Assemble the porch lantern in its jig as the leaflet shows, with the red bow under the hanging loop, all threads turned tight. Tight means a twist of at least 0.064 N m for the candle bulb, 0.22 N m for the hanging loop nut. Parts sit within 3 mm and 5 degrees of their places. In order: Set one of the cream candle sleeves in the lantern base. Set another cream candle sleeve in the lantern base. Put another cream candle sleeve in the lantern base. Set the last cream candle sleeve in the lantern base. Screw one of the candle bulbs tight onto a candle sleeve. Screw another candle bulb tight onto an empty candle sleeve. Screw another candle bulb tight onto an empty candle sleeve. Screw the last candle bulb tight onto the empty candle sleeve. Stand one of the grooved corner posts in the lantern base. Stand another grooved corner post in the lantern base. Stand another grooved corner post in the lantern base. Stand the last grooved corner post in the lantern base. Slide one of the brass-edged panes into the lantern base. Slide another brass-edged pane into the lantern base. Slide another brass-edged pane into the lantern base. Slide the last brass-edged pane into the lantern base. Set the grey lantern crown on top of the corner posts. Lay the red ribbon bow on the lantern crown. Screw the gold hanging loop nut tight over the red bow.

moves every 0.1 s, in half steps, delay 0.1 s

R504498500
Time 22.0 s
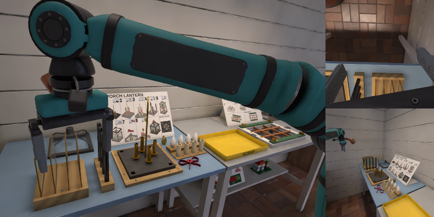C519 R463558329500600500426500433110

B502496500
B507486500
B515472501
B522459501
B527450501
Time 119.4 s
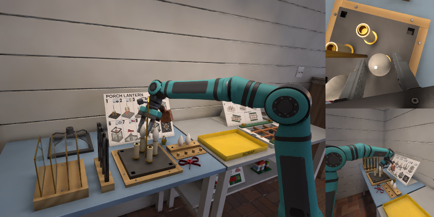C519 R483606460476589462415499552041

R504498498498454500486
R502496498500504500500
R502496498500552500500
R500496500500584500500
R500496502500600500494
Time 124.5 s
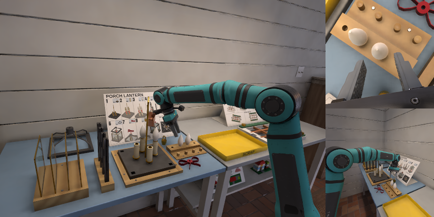C519 R531618489543589486469500405045

R523542490
R524546492
R524540492
R520532495
R512518495
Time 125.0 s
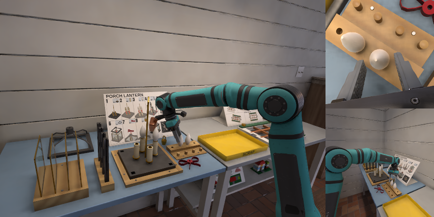C519 R535626488543589486469500405045

R506506498500500500483
hold
hold
hold
R502494498500500502496
R502470498
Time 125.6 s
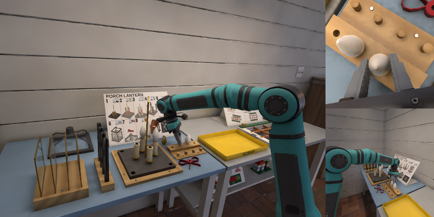C519 R536629487543589486469500405031

R504442498500494500500
R513414491500478500500
R525402484500458500500
R534398476500438500500
R540396471502428500500
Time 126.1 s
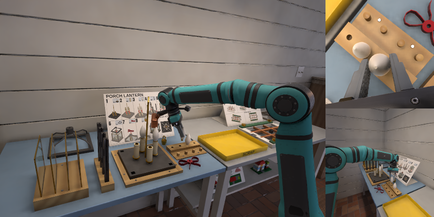C519 R538615486544589493484500401031

R542398469502422500500
R540398469502422500500
R532404466500422500500
R517412459500422498500
R490426447500422498500
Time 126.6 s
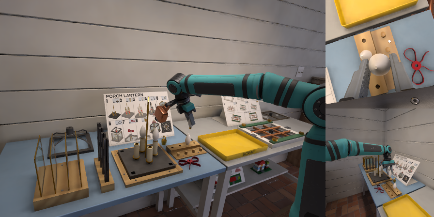C519 R546593479541589519542500409031

R463442432500422500500
R432466421500424500500
R412484412500426502500
R394504411500430502500
R386516416500434502500
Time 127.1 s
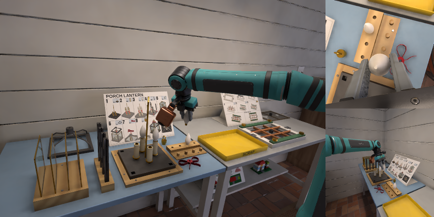C519 R534584464524589539585500448031

R380528422498438500500
R379536428498442500500
R379540430498446502500
R383542434498450502500
R400540443498456502500
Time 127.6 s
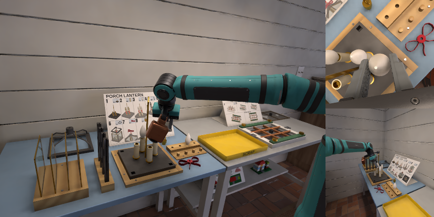C519 R508591447505589546600499491031

R421538455498464502500
R452538471498478502500
R475538486
R492528497500496502500
hold
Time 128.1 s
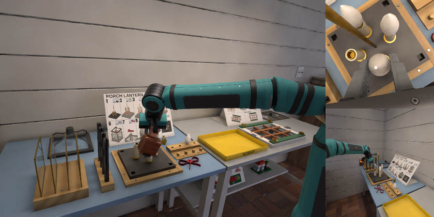C519 R494600440495589545599500511031

hold
hold
hold
R504506500
R504512500
R504518500500500498500
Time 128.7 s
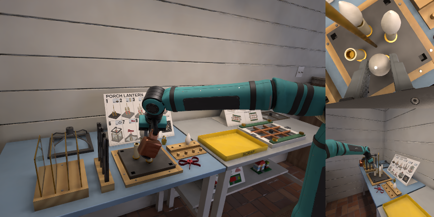C519 R494601440494589545599500512031

R504516500500504498500
R504510500500530498500
R504504500500562500500
R504500498500586500500
R504500498500588500500
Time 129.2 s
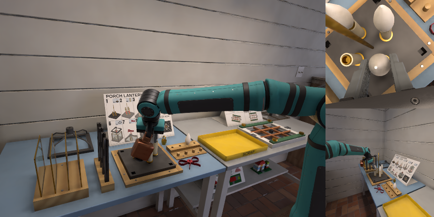C519 R495604440506589545599499490031

R502500500500562502500
R502502500500522502510
R500502502500460504500
R498502502498408502500
R500494500498378502500
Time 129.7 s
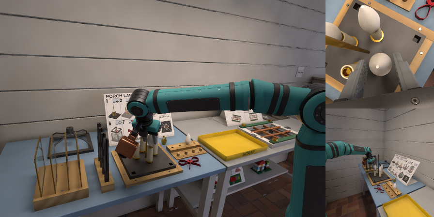C519 R494605440515589543595498470041

R500494498500372502500
R498496498500380502500
R500498498500390502500
R500496500500418502500
R502496500500454502486
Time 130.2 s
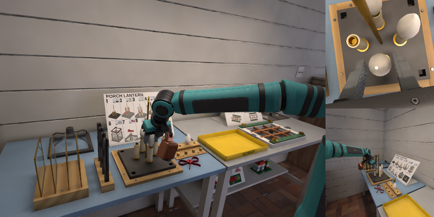C519 R494604439476589538582499557041

R502496500500504502500
R502498500500552500500
R504498502500588500500
R504498500500608500500
R504498500500620502495
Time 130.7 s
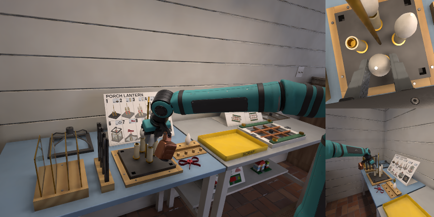C519 R494604440484589542592498538031

R504498500500630502500
R504498500502622502500
R502500500502582504500
R500500500502524504510
R498500502500452504500
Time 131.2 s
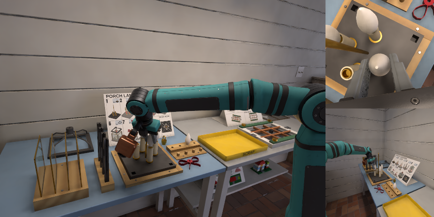C519 R495604439521589541591498459034

R500498502500402504500
R502494500500376502500
R500494498500374502500
R498496498500382502500
R498498500500394502500
